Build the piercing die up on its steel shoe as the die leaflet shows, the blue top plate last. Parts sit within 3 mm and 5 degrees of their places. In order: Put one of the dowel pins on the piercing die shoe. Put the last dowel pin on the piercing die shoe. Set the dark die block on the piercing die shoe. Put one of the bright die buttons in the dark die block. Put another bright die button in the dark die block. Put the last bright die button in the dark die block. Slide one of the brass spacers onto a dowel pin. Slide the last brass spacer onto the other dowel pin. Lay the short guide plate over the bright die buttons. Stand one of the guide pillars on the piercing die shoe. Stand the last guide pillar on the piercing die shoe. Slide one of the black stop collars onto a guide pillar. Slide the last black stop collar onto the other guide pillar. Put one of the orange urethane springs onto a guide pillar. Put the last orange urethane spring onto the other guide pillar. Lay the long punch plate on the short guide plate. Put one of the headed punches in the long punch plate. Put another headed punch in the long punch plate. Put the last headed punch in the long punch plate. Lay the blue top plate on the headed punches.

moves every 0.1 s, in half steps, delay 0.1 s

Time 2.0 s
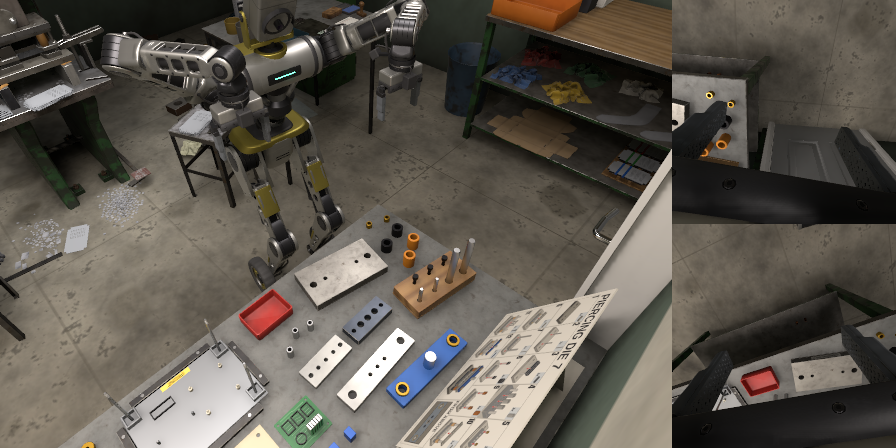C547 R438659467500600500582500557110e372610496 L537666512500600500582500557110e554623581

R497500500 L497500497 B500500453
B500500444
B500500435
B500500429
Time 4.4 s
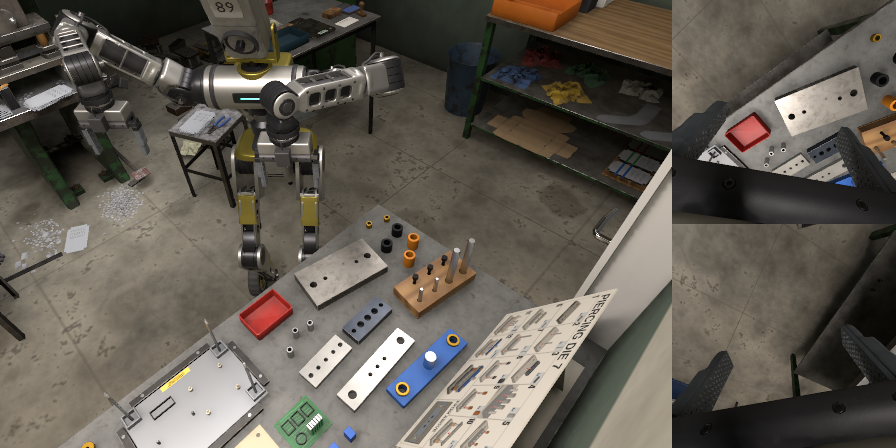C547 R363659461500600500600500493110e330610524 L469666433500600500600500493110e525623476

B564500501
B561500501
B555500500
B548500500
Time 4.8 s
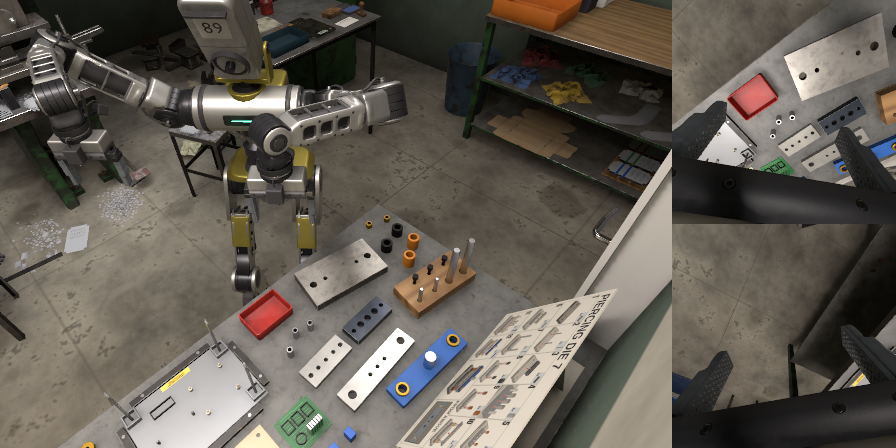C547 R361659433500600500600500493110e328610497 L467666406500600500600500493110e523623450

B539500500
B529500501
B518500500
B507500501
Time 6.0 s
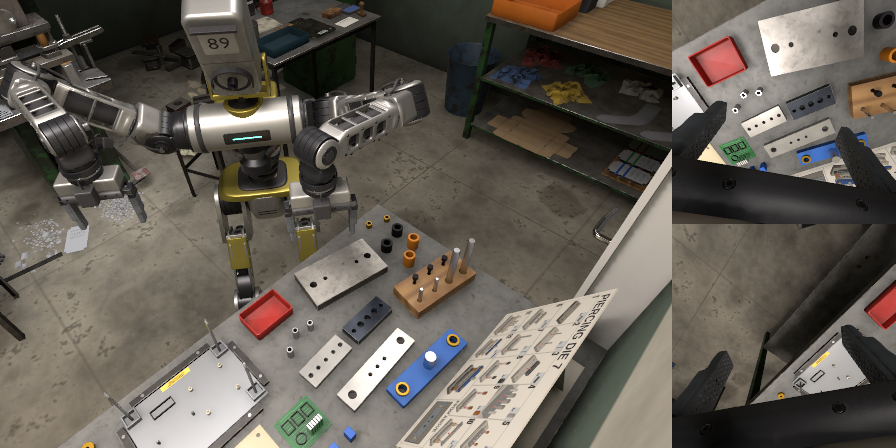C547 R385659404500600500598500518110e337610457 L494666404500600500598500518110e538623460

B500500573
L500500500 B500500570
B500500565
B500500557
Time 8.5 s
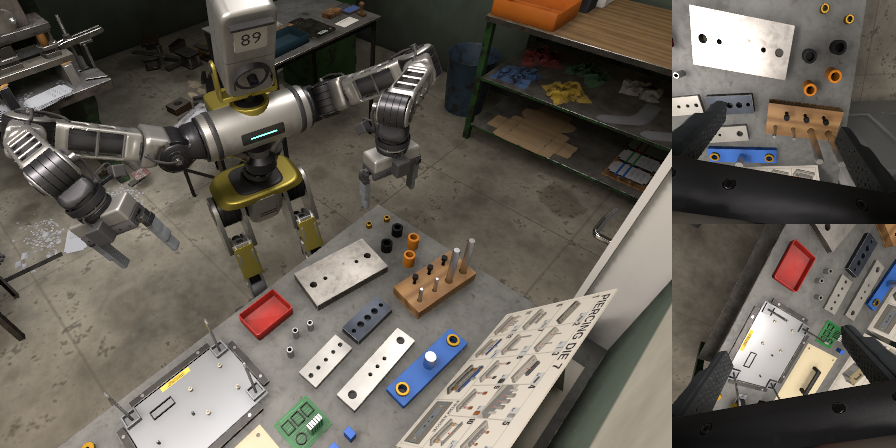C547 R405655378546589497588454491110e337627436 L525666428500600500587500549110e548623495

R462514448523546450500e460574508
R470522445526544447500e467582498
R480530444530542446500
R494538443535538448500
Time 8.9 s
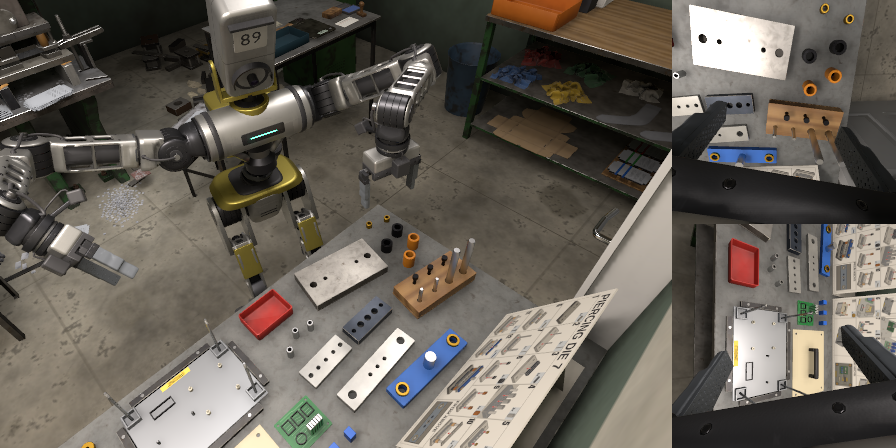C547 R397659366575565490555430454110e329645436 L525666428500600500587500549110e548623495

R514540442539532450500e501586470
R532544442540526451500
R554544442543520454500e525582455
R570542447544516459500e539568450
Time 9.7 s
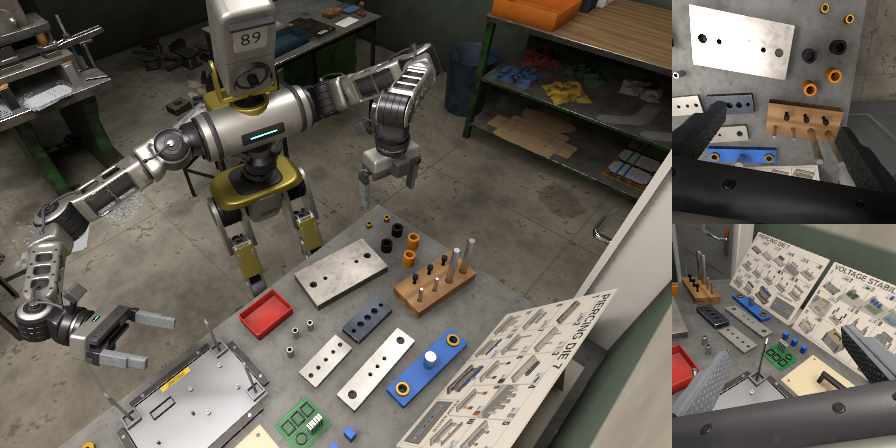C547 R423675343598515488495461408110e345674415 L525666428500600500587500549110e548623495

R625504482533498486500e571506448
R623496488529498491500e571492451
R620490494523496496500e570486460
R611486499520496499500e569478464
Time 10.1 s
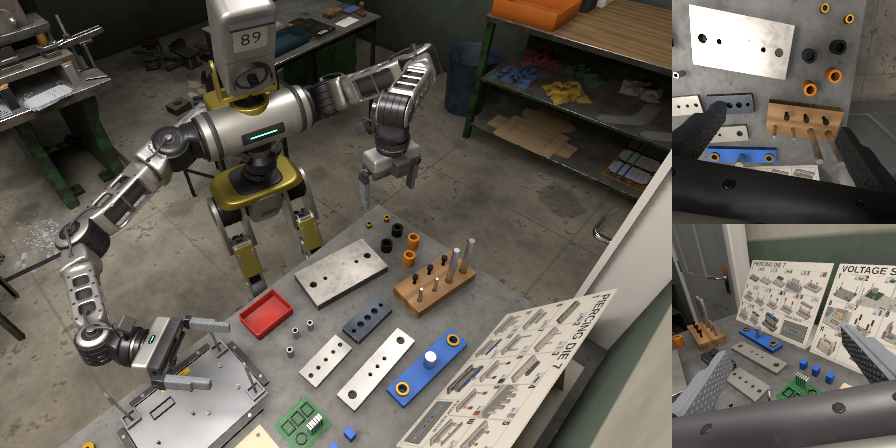C547 R450675340599508493495485401110e361673405 L525666428500600500587500549110e548623495

R601484502517498502500e561476473
R590480505513500503500e555474478
R579482507509500505500e548472483
R566482507507500505500e543472485
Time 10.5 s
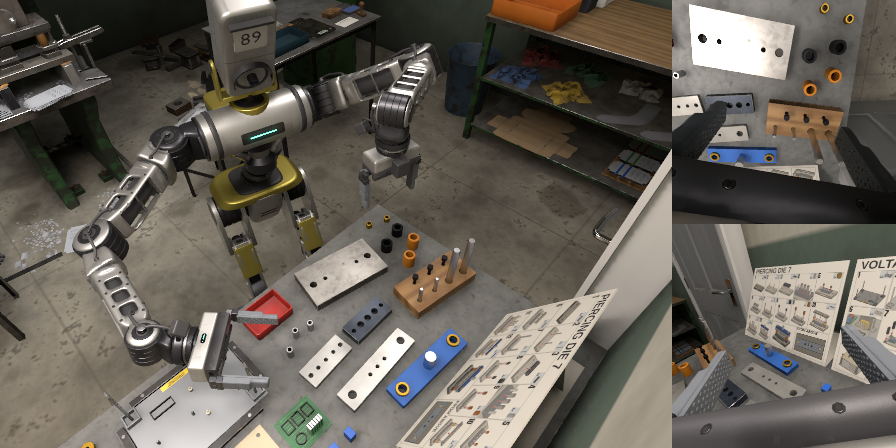C547 R474671341599510497497497400110e374667399 L525666428500600500587500549110e548623495

R555482506504500505500e536474491
R544484505504500505500e529476494
R531488506e520480496
R520494502501500502500
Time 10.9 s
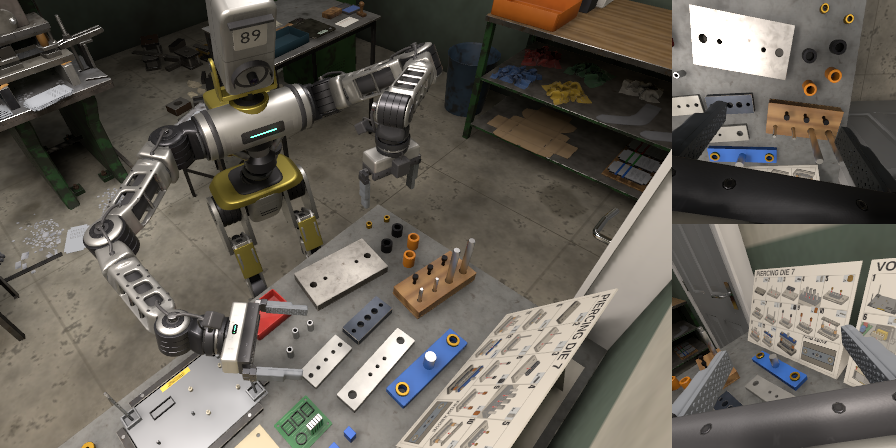C547 R484667342599513497497500400110e381662397 L525666428500600500587500549110e548623495

R510496499
hold
hold
R500484500 L505506496501480502460
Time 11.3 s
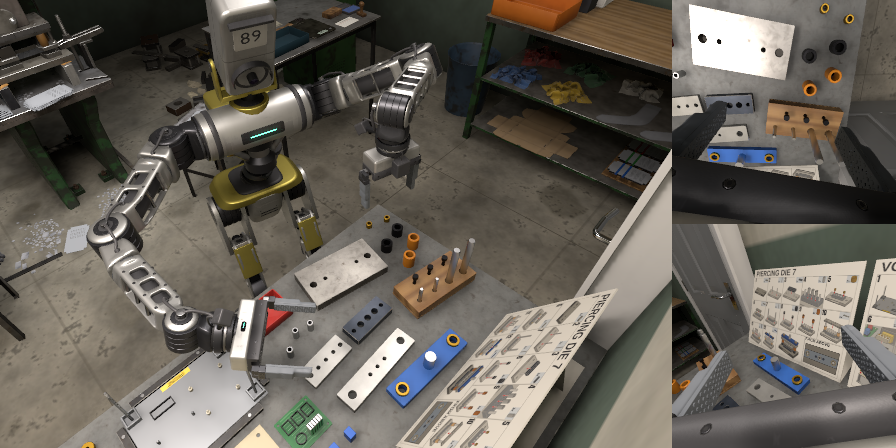C547 R485667342599514497497500400110e382662397 L525666428500600500587500549110e548623495

R500468500 L511512491501458502460
R500450500 L515520487504438502460
R500440500 L518524485504422505464
R500446500 L522526482504416505500
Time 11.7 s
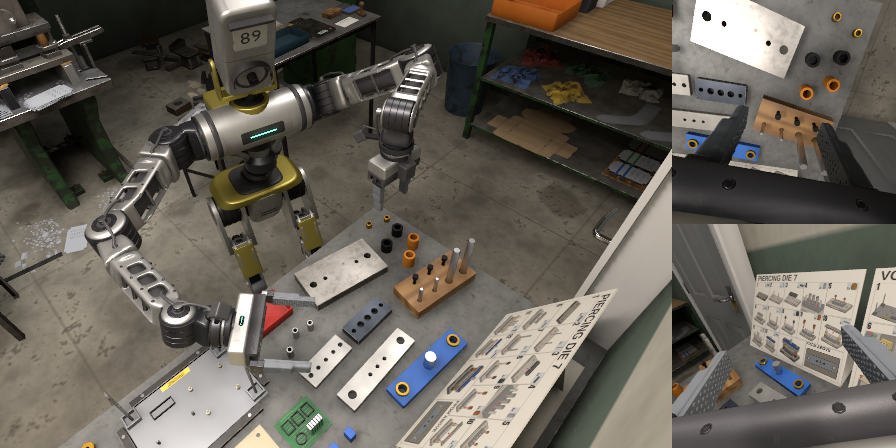C547 R485659342599513497497500400110e383657397 L527669426498600502564500576070e548624494

R501462502 L524526482502414506500e496504495
R500482500 L522526482501414504500e496502498
L520524481499414506500e500504500
L522526479499414506500e503504500
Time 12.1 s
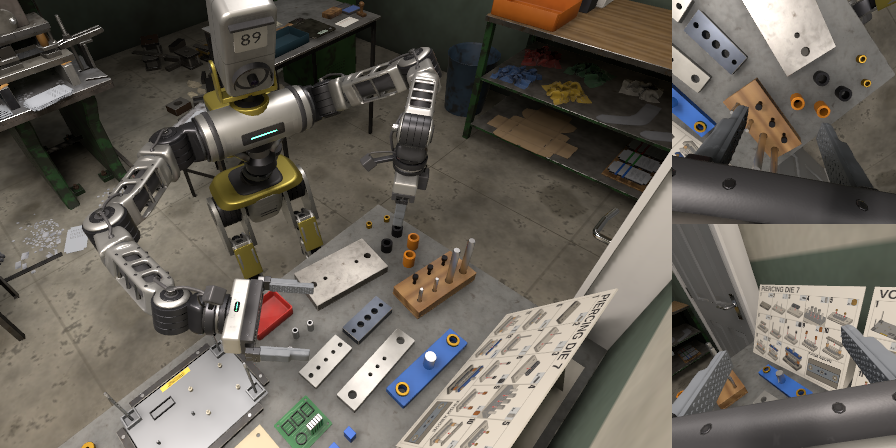C547 R485652342599514497497500400110e383654397 L532674422493600501505500600043e547625493

R500500500 L525528480499414506500e504504502
L522526479497414505500
L522526479495412504500
L523526478495412504500
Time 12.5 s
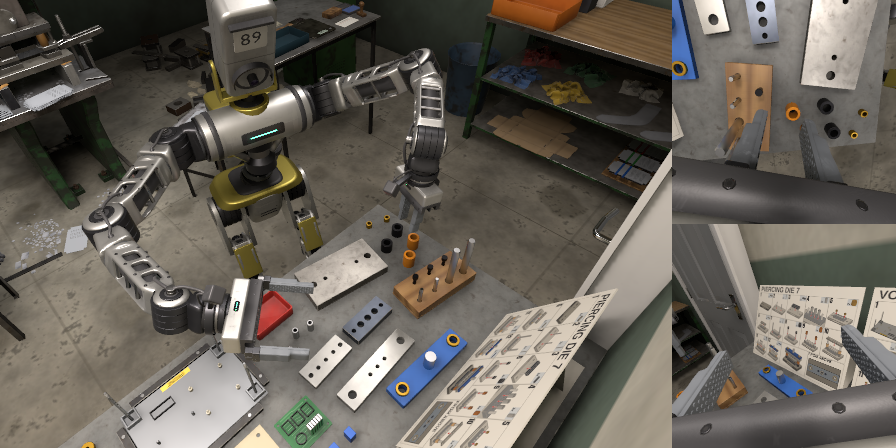C547 R485652342599513497497500400110e383654397 L537680417490599494443500582034e548626493

L526526478495414504500
L526526478494414502500
L525524480494414502500
L526524481494414499500e498502494
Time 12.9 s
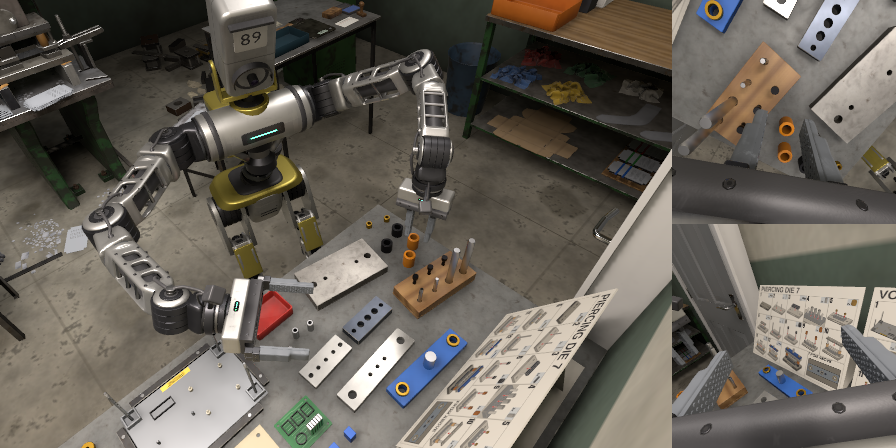C547 R485652342599513497497500400110e383654397 L542686413495599485405500530034e548626493

L527526480494412499500e502514490
L527526480494412499500e498512486
L527526483493414498500e496512483
L527526483495414497500e491512476
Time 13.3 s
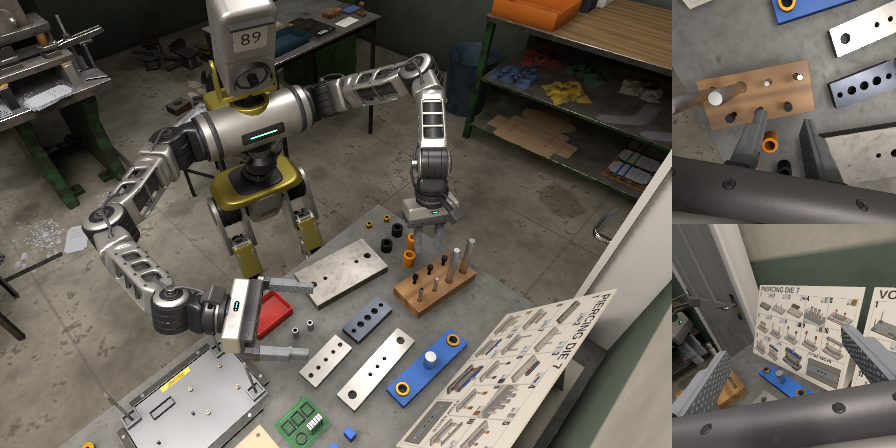C547 R485652342599513497497500400110e383654397 L549692408509598481409500458034e548629490

L528528484495414497500e491520471
L527540485495414494500e488524463
L524556488498422494500e491538461
L516560492497448497500e496538470
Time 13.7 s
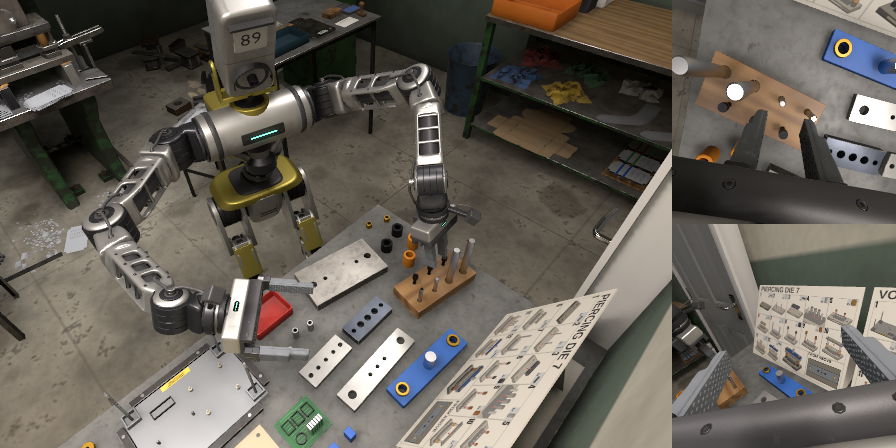C547 R485652342599513497497500400110e383654397 L554700405521597487445500416034e546635482

L507554496499476498500
L503532500499492498500
hold
hold
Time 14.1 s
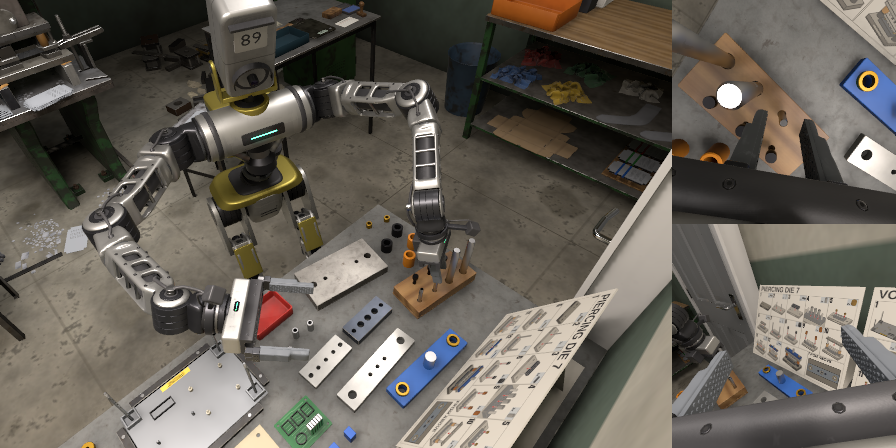C547 R485652342599513497497500400110e383654397 L556709404524597490461500408034e545638480

hold
R500486500 L499514498
R500468500e504474502 L499530498
R500448500 L497538500
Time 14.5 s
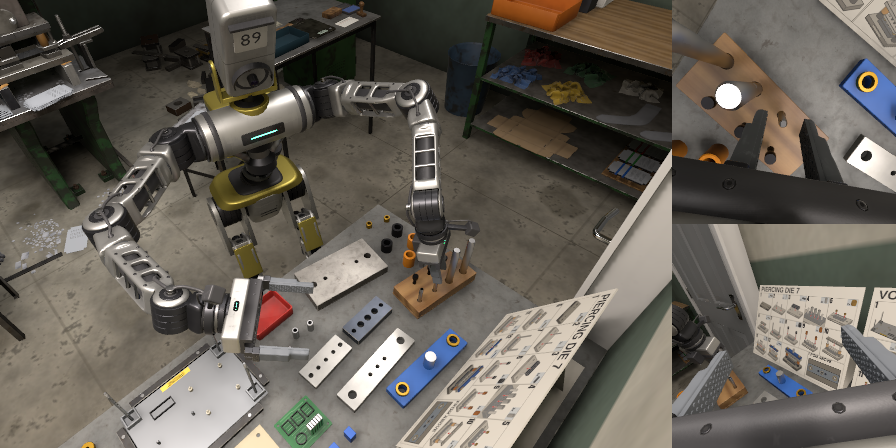C547 R485650342599513497497500400110e384652397 L556711404524597490461500408034e545640479

R501438502 L497536500
R500448500 L500528500
R502464499 L500516500
R500480500 L500506500
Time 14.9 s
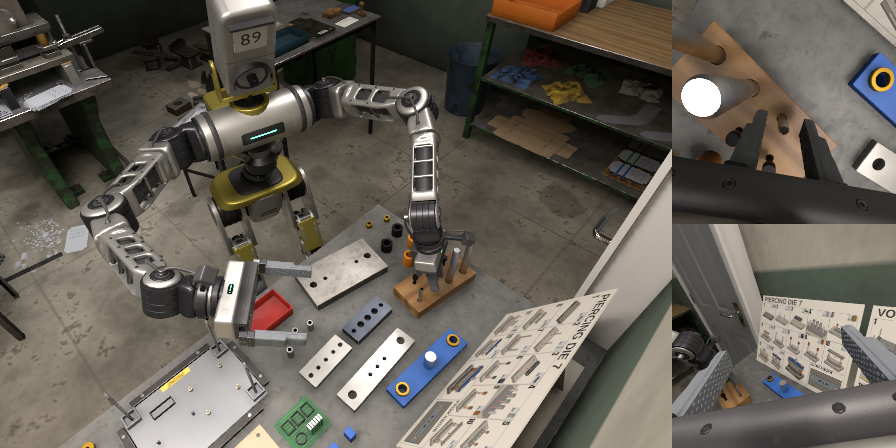C547 R485638342599514497497500400110e386646398 L555718404524597490461500408034e546642478

hold
hold
L500500500501500502466
hold
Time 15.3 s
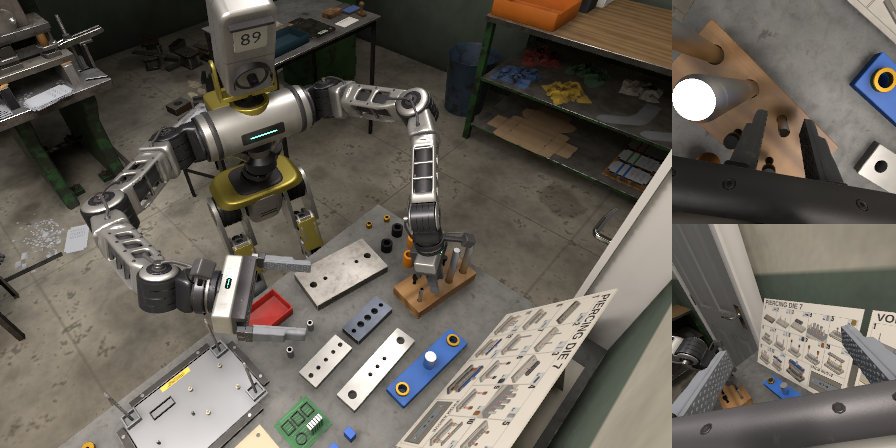C547 R485637342599514497497500400110e386646398 L555718404524597490461500408034e546643478

hold
hold
L500498500
L500482500
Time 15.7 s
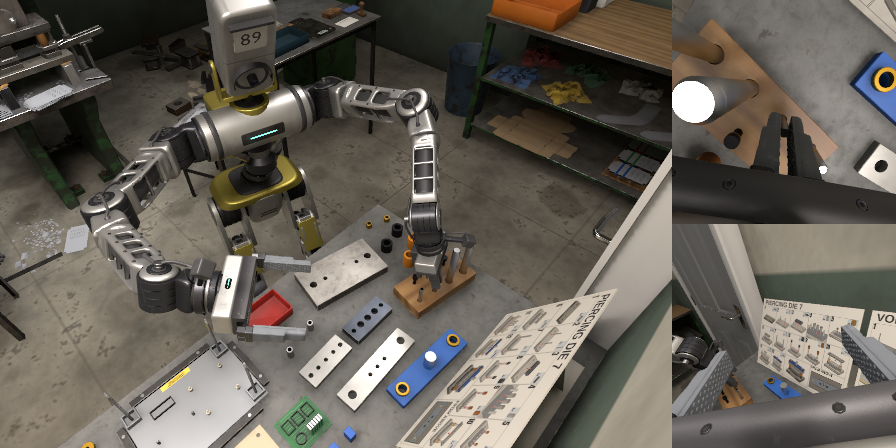C547 R485637342599513497497500400110e386646398 L555718404523597490461500408009e546643478

L500464500
L500450500
L497440503
L481428511
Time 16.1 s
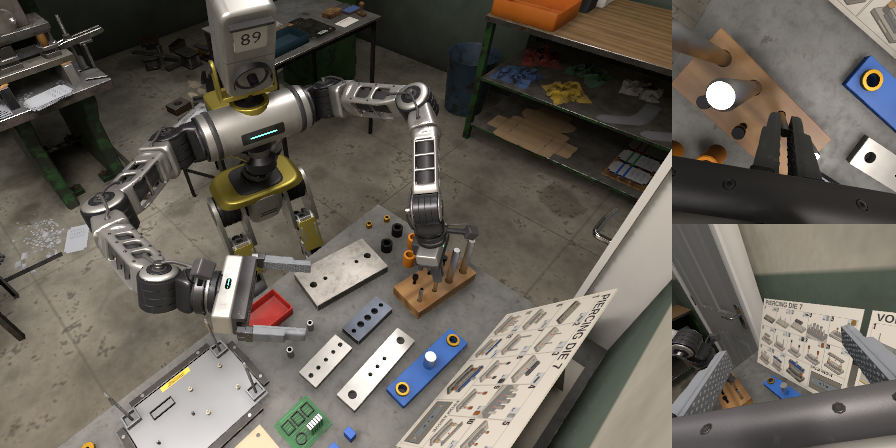C547 R485637342599513497497500400110e386646398 L555708404523597490461500408009e545638480

L458428522
L434456534
L416492546
L409512550
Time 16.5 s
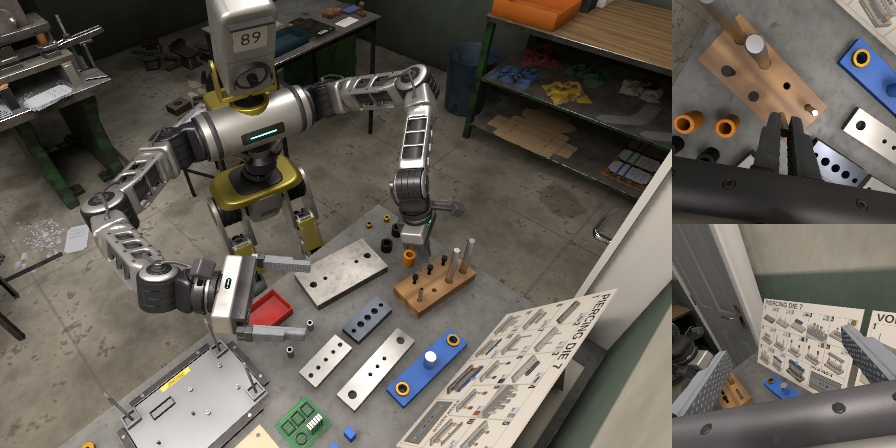C547 R485637342599513497497500400110e386646398 L542699411524597490461500408009e546630485

L407518551e492474509
L404520551
L404520551
L406522550
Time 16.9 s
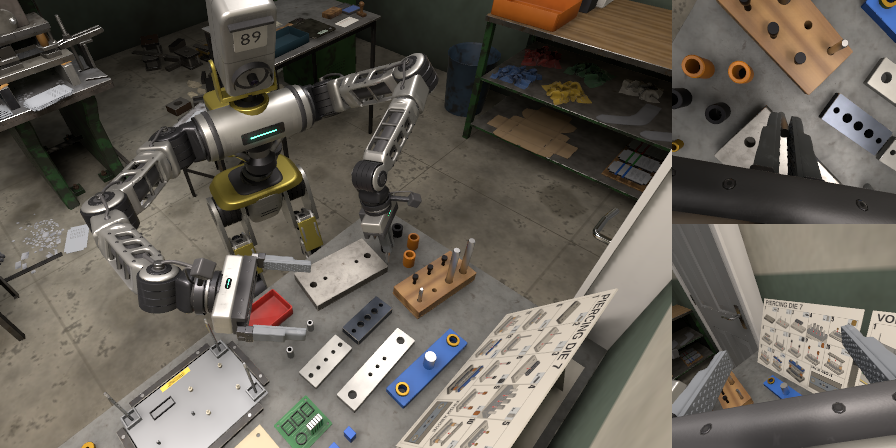C547 R485637342599513497497500400110e386646398 L519703424524597490461500408009e543625486

L413524546
L440532531
L472538516
L492526506
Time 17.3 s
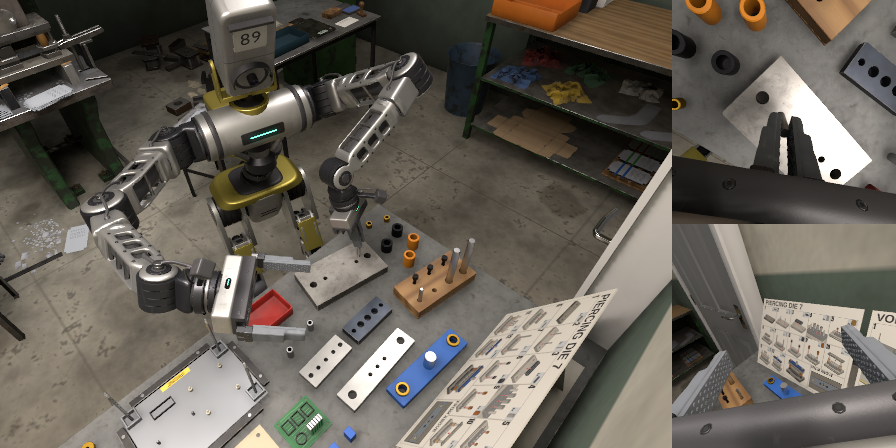C547 R485637342599513497497500400110e386646398 L508709430524597490461500408009e540624482

L498510501
hold
hold
L500506500
L499512498499500498500
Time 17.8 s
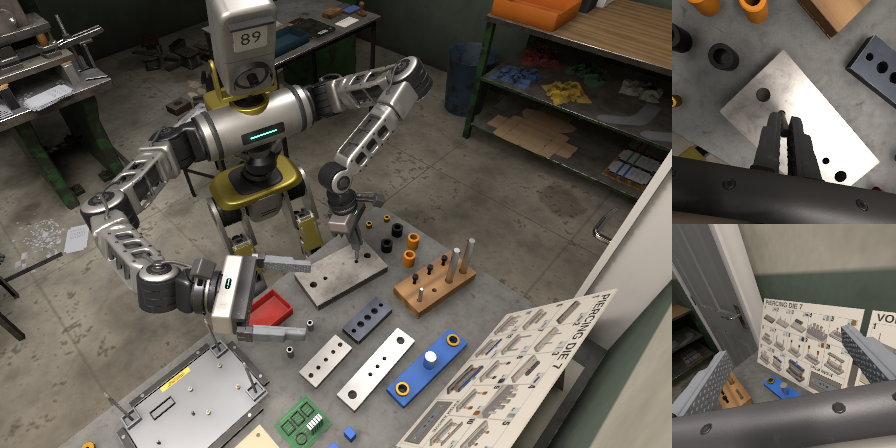C547 R485637342599513497497500400110e386646398 L508711430523597490461500408009e540625482

L499512498
L500510500
L500508500
L500508500
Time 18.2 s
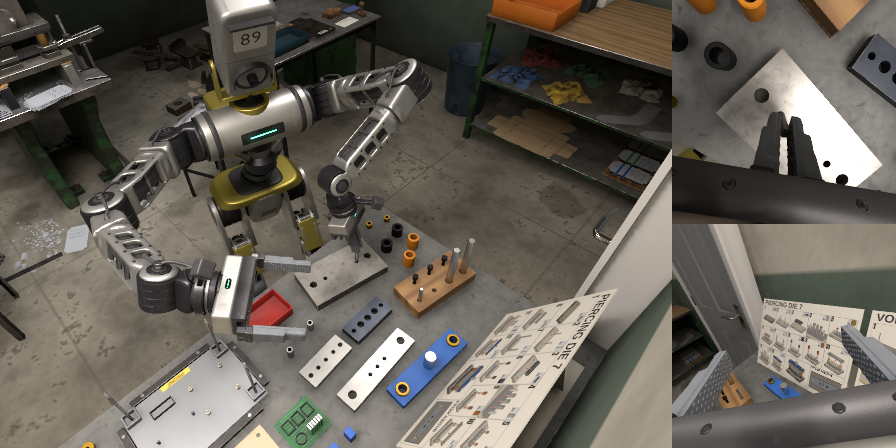C547 R485637342599513497497500400110e386646398 L508713430524597490461500408009e540626480

hold
hold
hold
R515516511499502506460 L502512499
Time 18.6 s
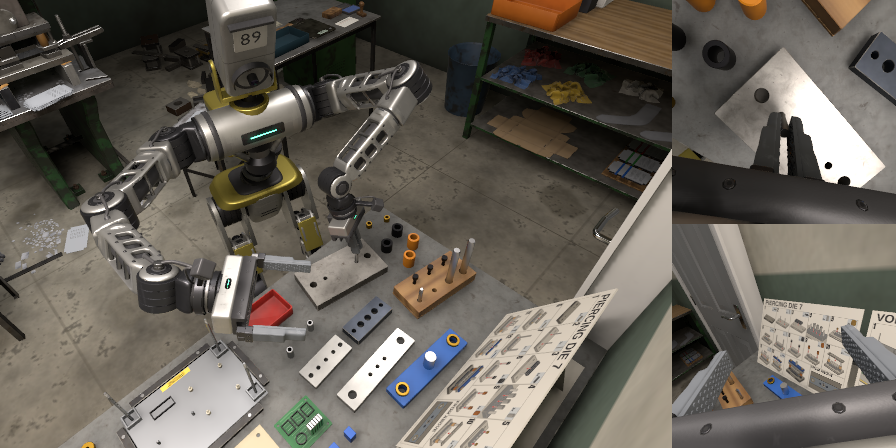C547 R485637342599513497497500400110e386646398 L508714430524597490461500408009e540627480

R529534525501506510460 L502524499
R546552540502508514460 L502524499e495506491
R557566549501510520464 L502516499500500500512
R562574555502510522500
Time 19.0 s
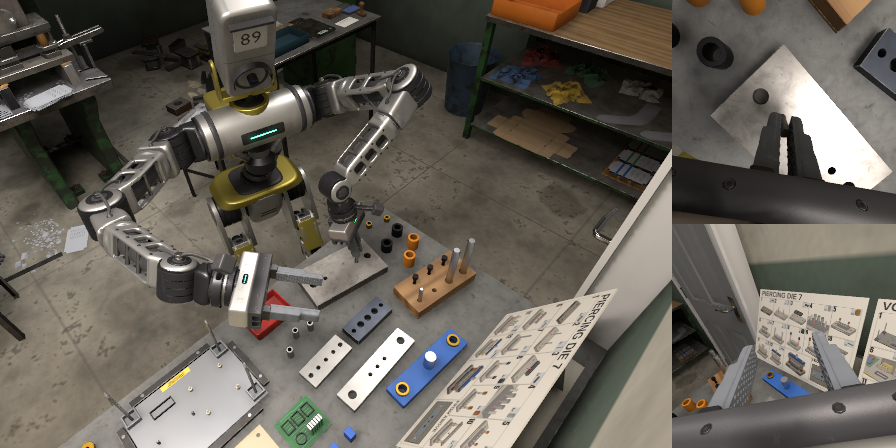C547 R492646348597522493493500400038e385644399 L508718430524597490461500408009e539628479

R560572557501510520500
R560572557502510522500
R562572555504512520500 L498496501
R563572557504512520500 L500480503
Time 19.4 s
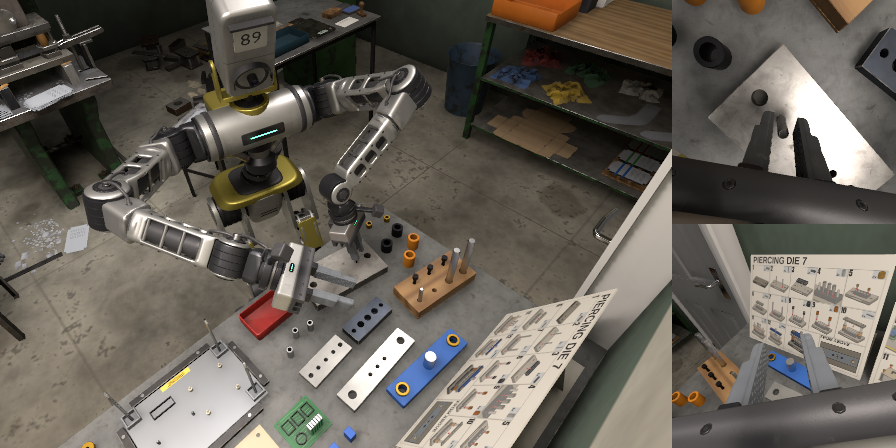C547 R506661361592537486485500401034e393635401 L508719430524597490461500408021e539628479

R560572557504510520500 L503458503500504500500
R557572556504510520500 L513436513500514500500
R557572556505512522500 L526424522500526500500
R560570557505512522500 L539442535500540500500
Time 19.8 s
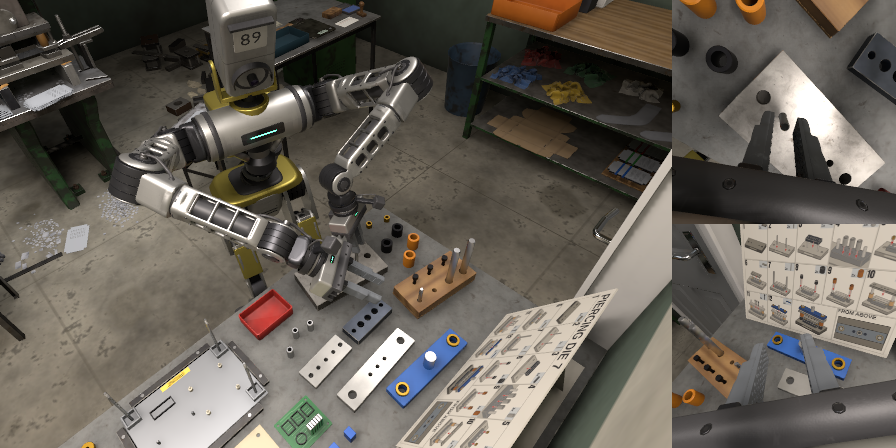C547 R519678373584551480477500403034e412624409 L510708431523597488454500411021e543623488

R559568555504512520500 L549468543500550500500
R552564550504510517500 L546486543500548500500
R547556544504508515500 L540492539500544500500e536514577
R544556544506508516500e570524540 L539496538502544499500
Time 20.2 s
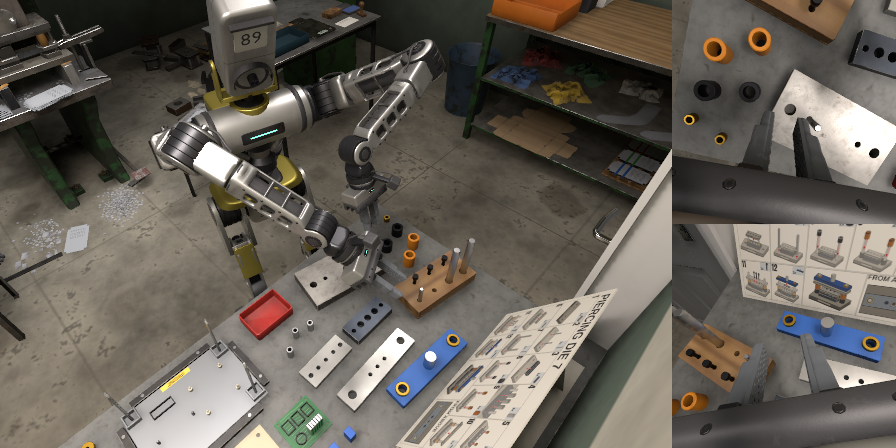C547 R531692384574563476469500405034e434622421 L520701440517597481427500432021e553625506

R551564551507510518500e569540536 L545496541502548499500
R554562552506510516500e564550533 L545496541500546500500e536552587
R543550542506508513500e549546524 L535498533500536500500e528554571
R525532526505506509500e530534514 L521498522500524500500
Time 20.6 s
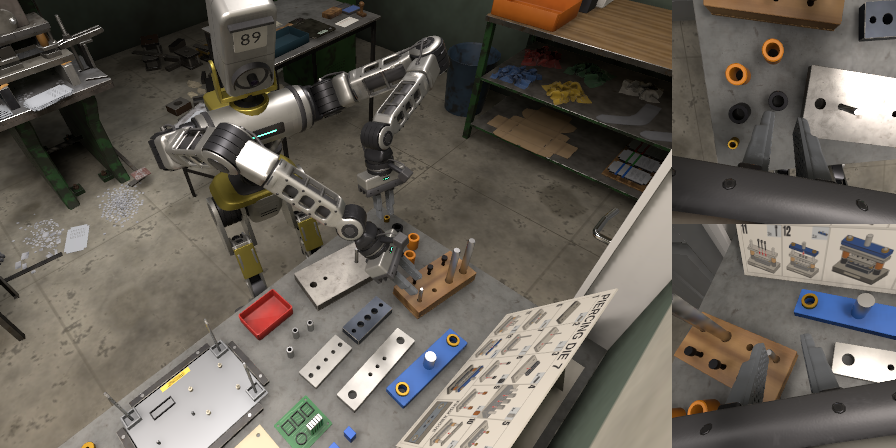C547 R542705395564573474463500407034e447632428 L529700449510597476408500460021e560634524

R510514512e512516505 L508498509502512499500
R503502503500502500500e503504500
R500500500 L502500499
hold
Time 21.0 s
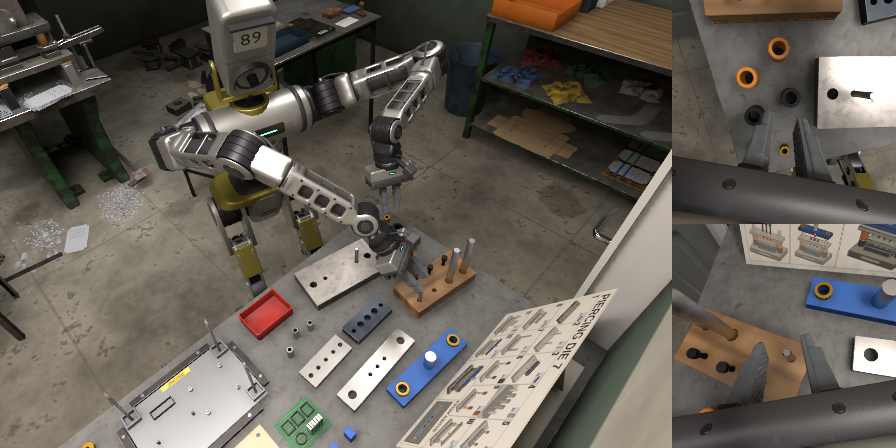C547 R545708397561575474461500408034e449634429 L530700451509597476405500468021e561636526

hold
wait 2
R499500498
hold
hold
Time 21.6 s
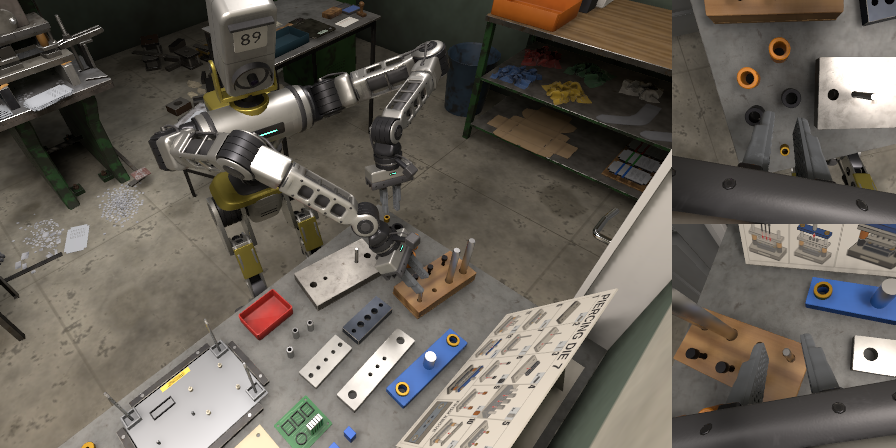C547 R544708397561575474461500408034e449634428 L531700451509597476405500467021e561636526

hold
R503516500
R504532499e505526493
R503538500e504530489
R502534499e502526490
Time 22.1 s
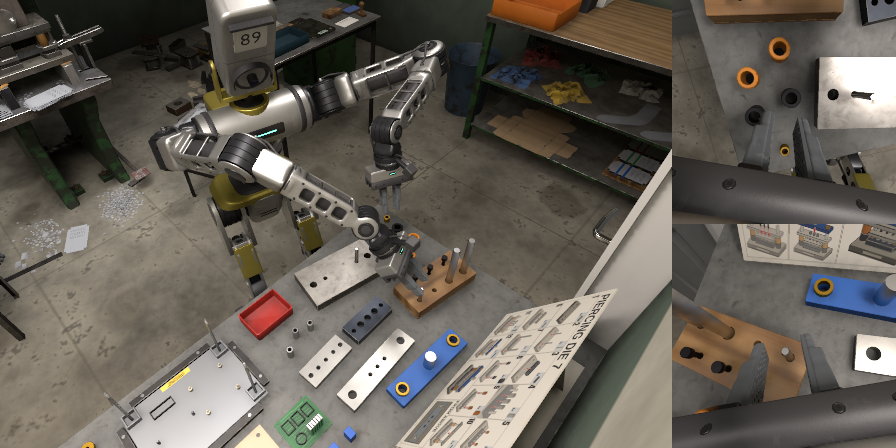C547 R545712397561575474461500408034e449638427 L531700451509597476405500467021e561636526

R500526500e501520492
R500516500
hold
hold
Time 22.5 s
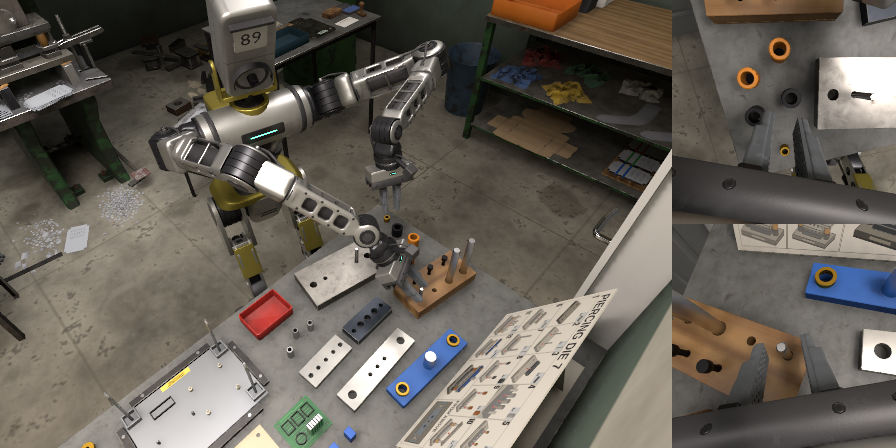C547 R545717397561575474461500408034e450641426 L531700451509597476405500467021e561636526

R500500500500500500466
hold
hold
hold
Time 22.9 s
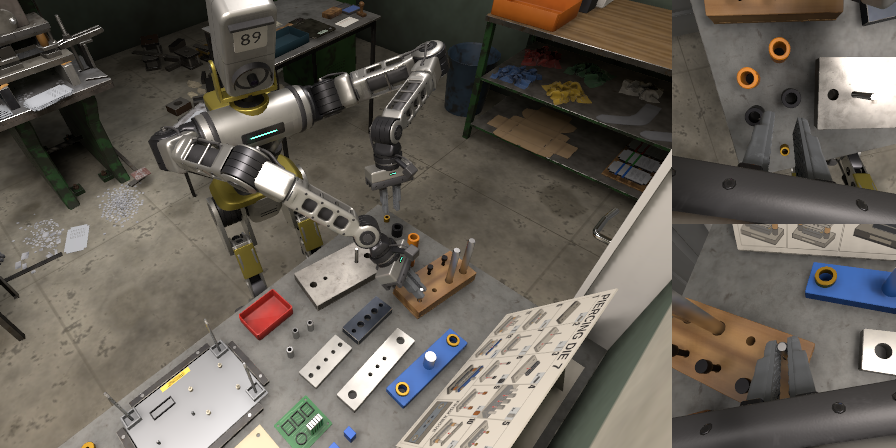C547 R545717397561575474461500408009e450641426 L531700451509597476405500467021e561636526

R500498500
R500484500
R500468500e485488489
R498456501e482484484
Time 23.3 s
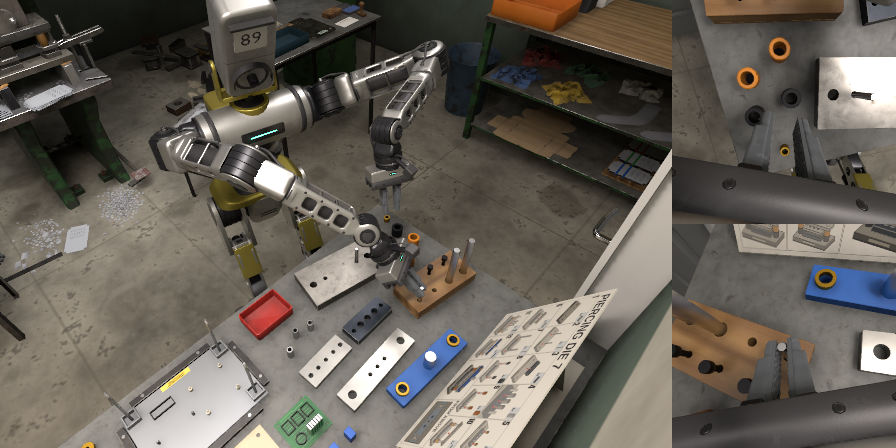C547 R545714397561575474461500408009e448640425 L531700451509597476405500467021e561636526

R494450502e478476487
R472444507500506500500e470450492
R446446516500514500500e458428496
R424464524500520500500e453422503
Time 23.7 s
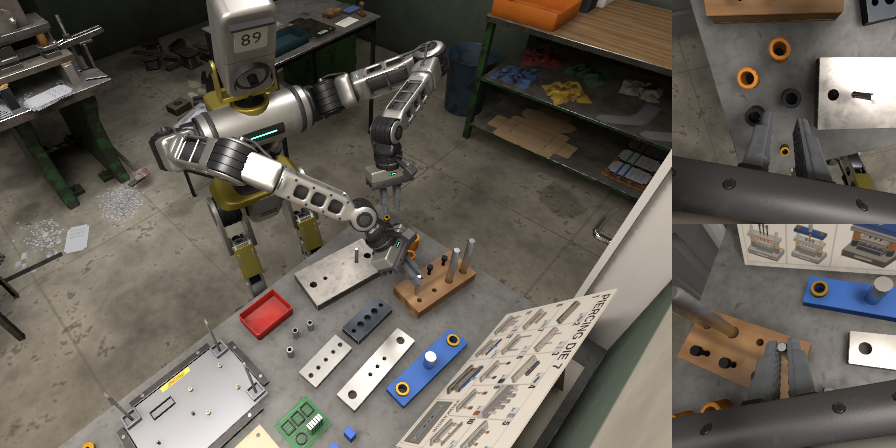C547 R539702399560574471456500410009e442629423 L531700451509597476405500467021e561636526

R408486530500524500500e450432503
R402498532500526500500e444452489
R402500532501526502500e443474475
R402500532501526502500e448476481
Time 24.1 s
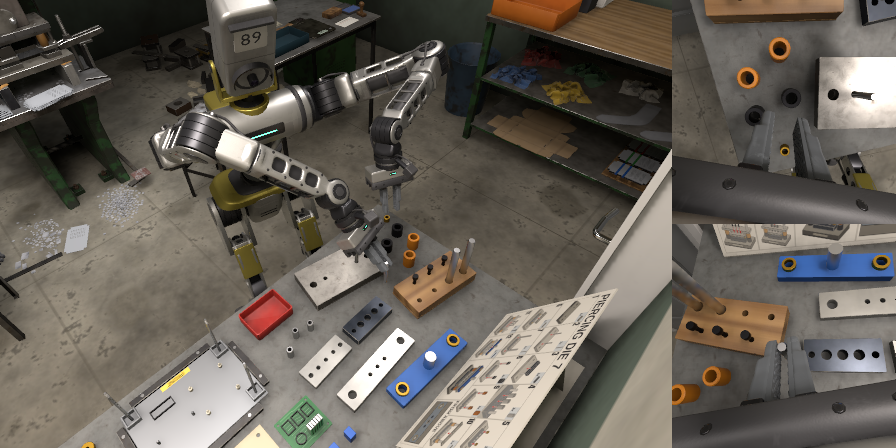C547 R519700406554574460441500420009e430618421 L531700451509597476405500467021e561636526

R402500532500526500500e456468497
R402500532500526500500e462466508
R403504531501526502500e468472508
R411520527501524502500e483486504
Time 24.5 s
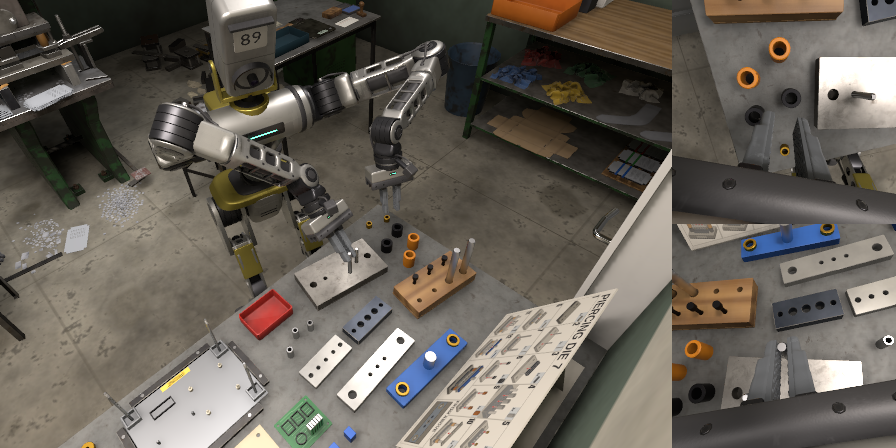C547 R498700413546574451427500432009e421612422 L531700451509597476405500467021e561636526

R423538523500520503500e499502498
R452548514500512503500e515516493
R480544507e522524489 L500500500
R494526502500502500500e515516493
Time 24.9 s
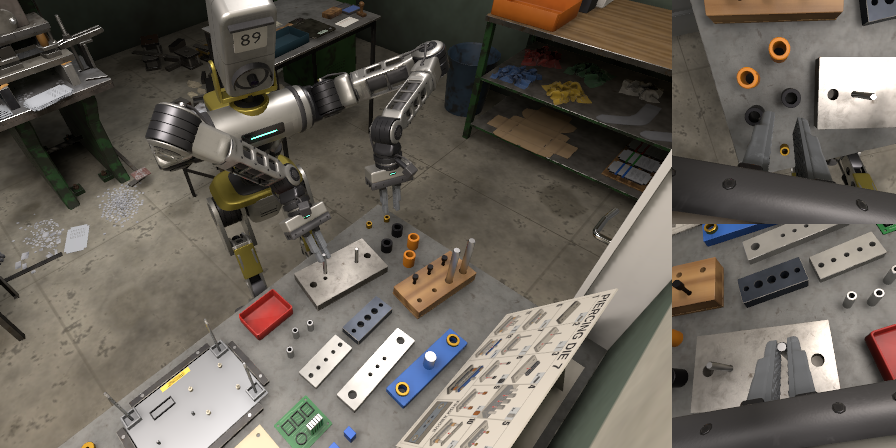C547 R487708416540574447421500439009e423614420 L531700451509597476405500467021e561635526

R498510501
R500502500
hold
hold
R500506500
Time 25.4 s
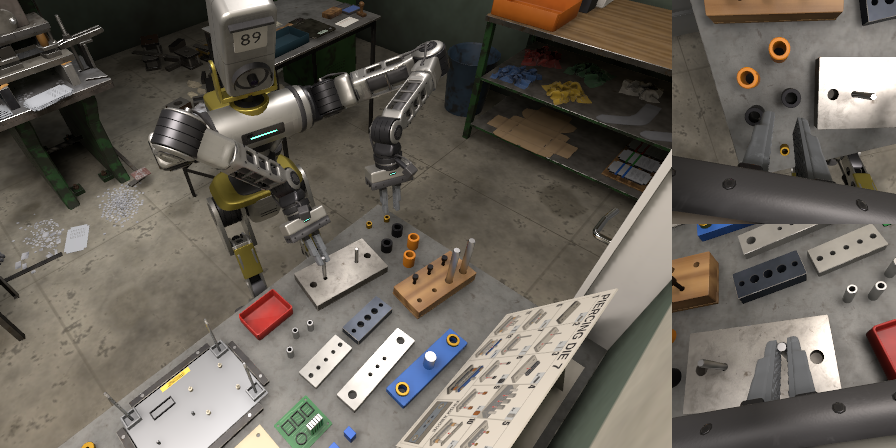C547 R486710416540574447420500440009e424615420 L531700451509597476405500467021e561636526

R503512500
R503512500
R500508500
R500508500
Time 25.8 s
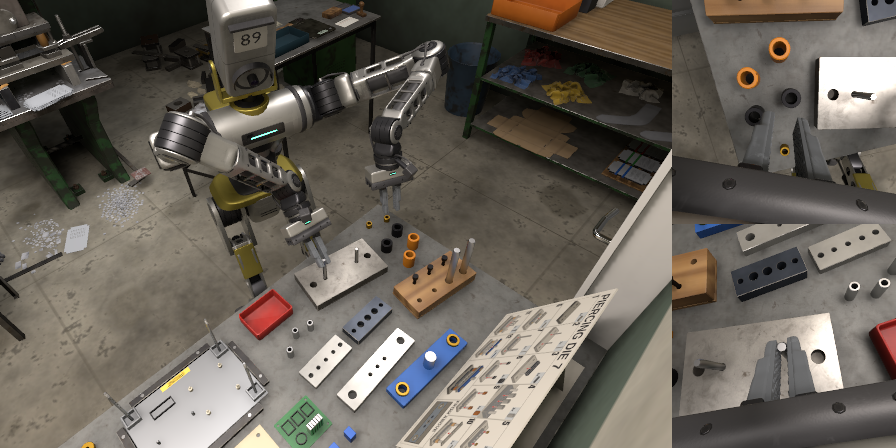C547 R487712416540574446420500440009e425617419 L531700451509597476405500467021e561636526

R500508500
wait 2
R500500500
hold
R500502500 L500502497500502500540
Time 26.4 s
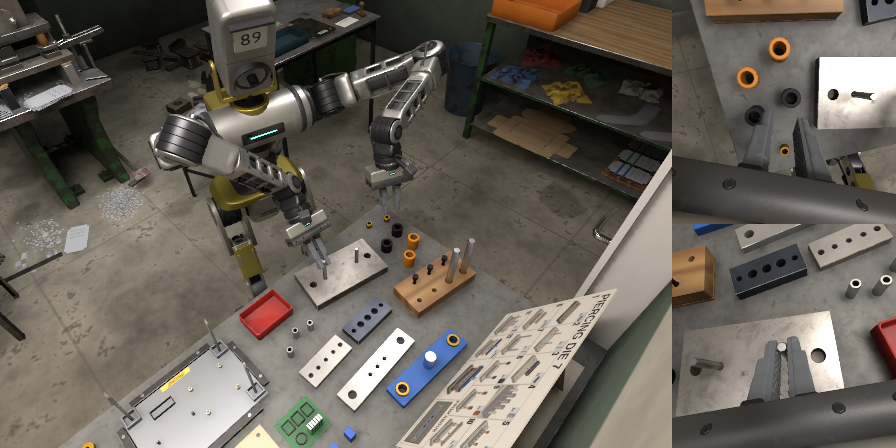C547 R487713416540574447420500440009e425618419 L531700451509597476405500467021e561636526

R500512500 L495506481500510500540
R500524500 L488514463500518500540
R500524500e513514497 L483522442500528500521
R500516500500500500512e510508499 L478528424500538500500
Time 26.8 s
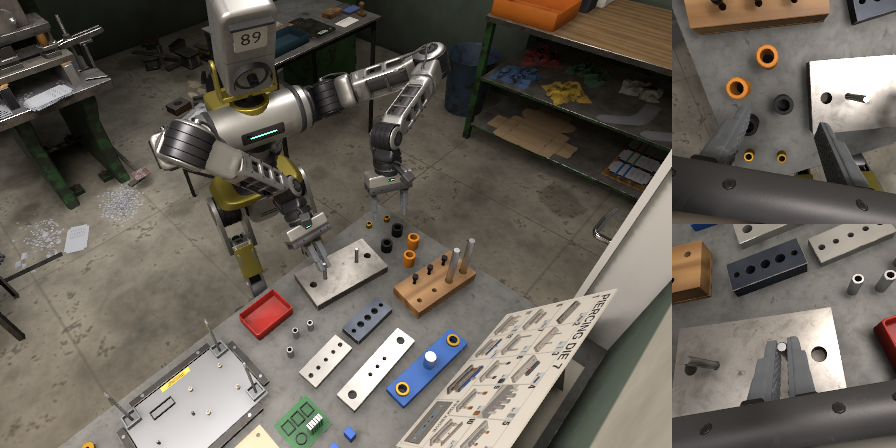C547 R487717416540574447420500440009e428621418 L528703443506597475402500480077e560635518

Re504502499 L475530417500542500500
L475530417498544501500
L475530417498544501500
R500498500 L475532417498542501500
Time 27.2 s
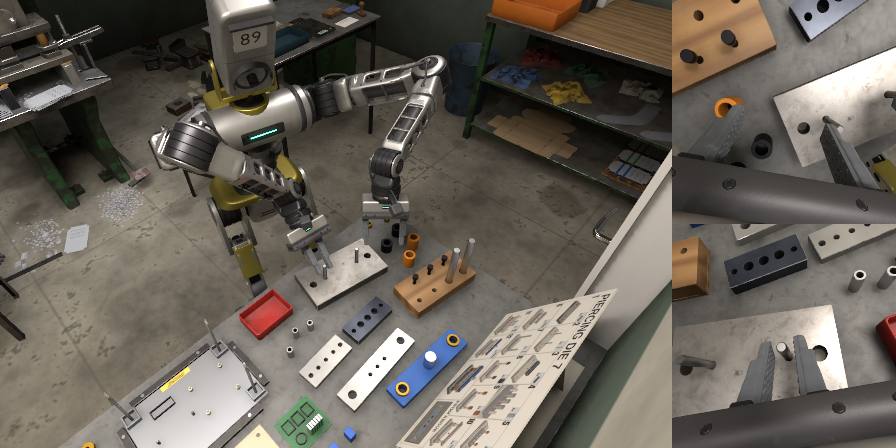C547 R487718416540574446420500440021e428621418 L523709425497597475401500512077e557637501

R499478498 L474532415498542501500
R499454496501494502500 L475530417499544498500
R493438480508476506500e416458489 L476530418499544498500
R486438462512458511519e380464478 L476530421498540501500
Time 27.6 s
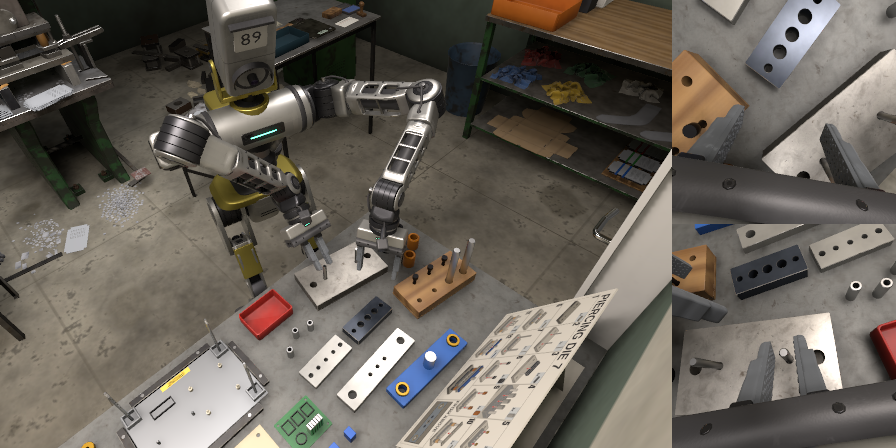C547 R486709415542576451425499434021e419615418 L517716407489597477410500543077e550644484

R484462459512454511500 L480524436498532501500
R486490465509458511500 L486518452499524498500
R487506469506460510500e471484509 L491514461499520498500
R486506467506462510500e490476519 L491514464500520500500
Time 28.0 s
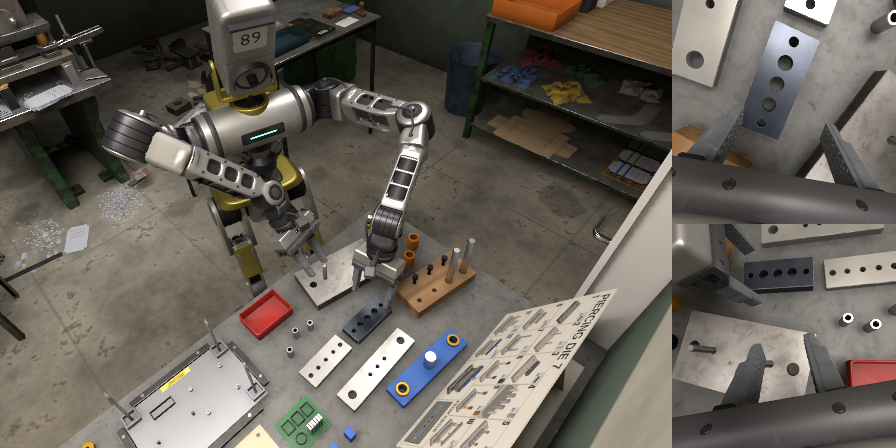C547 R483705406548583472450500413040e403611416 L514721395485597480421500561077e543651473

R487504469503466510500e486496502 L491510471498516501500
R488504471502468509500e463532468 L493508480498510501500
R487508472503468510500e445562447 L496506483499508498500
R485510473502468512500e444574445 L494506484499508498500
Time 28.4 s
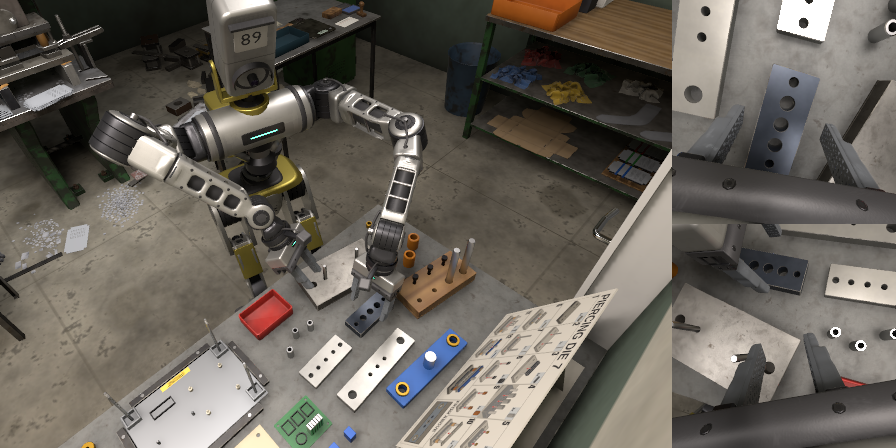C547 R480706400547587486472500404040e396616411 L512723390482597481427500568077e539655469

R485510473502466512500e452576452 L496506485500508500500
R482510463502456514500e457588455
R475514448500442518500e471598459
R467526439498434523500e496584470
